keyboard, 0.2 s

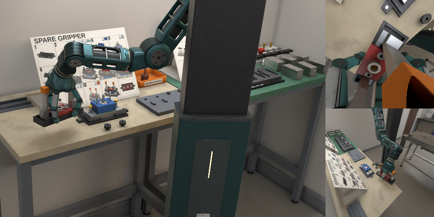R -292 726 1459, 0 100 0, 77 0 -64, 72, tips 0 -47 155, 38 22 154, -37 21 155. Base. Camera 821, 3 42 91, 100 -8 0

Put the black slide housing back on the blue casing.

> d8 r29 w13 e1 x15
